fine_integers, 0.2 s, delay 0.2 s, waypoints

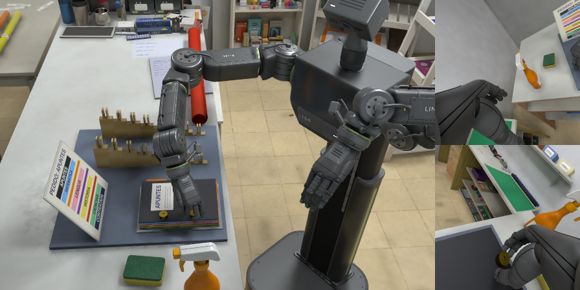R 559 -70 62, -1 -2 -100, 20 98 -2, 27, tips 12 20 104, 20 59 105, 5 59 105, -8 34 54, -18 33 49. L 444 221 306, 0 0 -100, -100 0 0, 81, tips 13 10 103, 18 -89 104, 3 -90 105, -11 -90 102, -24 -88 86. Base. Camera 1039 564 990, -50 -56 -66, -75 66 1
55859,-7007,6171,-3100,-31228,322,2677,1244,1970,10397,2047,5926,10525,500,5888,10543,-800,3365,5435,-1757,3259,4908,44377,22116,30607,22219,-22193,-13,8060,1260,1034,10330,1775,-8904,10425,338,-8953,10525,-1056,-9012,10210,-2368,-8787,8575,0,0,0

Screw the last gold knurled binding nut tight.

55729,-6774,6285,940,-31399,-74,1777,1244,2369,10497,1947,5426,10525,500,5387,10543,-803,3374,5540,-1739,3242,4947,44356,22198,30591,22222,-22199,-3,8060,1260,1034,10330,1775,-8904,10425,338,-8954,10525,-1056,-9012,10210,-2368,-8787,8575,-15,-17,-1
